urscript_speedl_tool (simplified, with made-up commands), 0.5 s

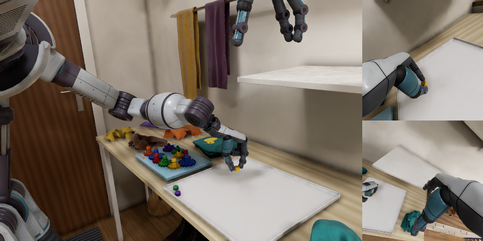R 183 -6 608, 0 100 0, 92 0 38, 119, tips 21 -14 152, 30 130 154, 6 130 155. L 169 441 925, 5 100 -6, -90 2 -43, 6, tips 21 -39 153, 24 -76 155, 9 -55 83. Camera 518, -2 26 96, 100 8 0

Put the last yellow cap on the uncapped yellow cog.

right: speedl(in_tool([0.000, 0.000, 0.000, 0.00, 0.00, 0.00]), a=5)
right: rq_move(0)
right: set_thumb([0.000, 0.000, 0.000])
right: set_index([0.000, 0.000, 0.000])
right: set_middle([0.000, 0.000, 0.000])
left: speedl(in_tool([-0.233, 0.066, -0.036, 0.00, 0.00, 0.00]), a=5)
left: rq_move(255)
left: set_thumb([0.000, 0.000, 0.000])
left: set_index([0.000, 0.000, 0.000])
left: set_middle([0.000, 0.000, 0.000])
